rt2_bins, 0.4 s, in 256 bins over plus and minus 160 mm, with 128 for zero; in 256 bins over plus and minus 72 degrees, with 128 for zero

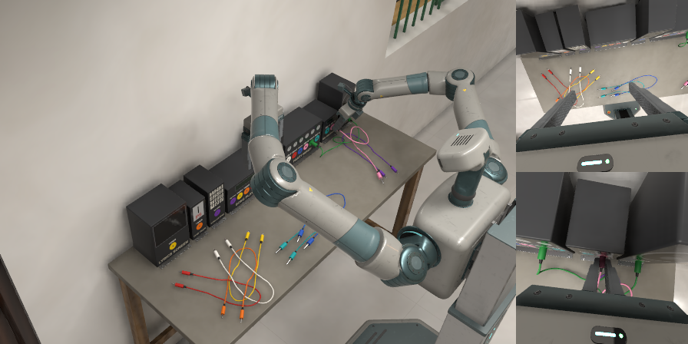R 737 -393 60, 40 0 -92, 1 -100 0, 14. L 625 199 357, 0 0 -100, 0 -100 0, 128. Base. Camera -281 1228 1580, 48 -54 -69, -73 -68 2

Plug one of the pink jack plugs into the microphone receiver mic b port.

0 126 128 128 128 128 128 255 128 128 128 128 128 128 0 128 128 128
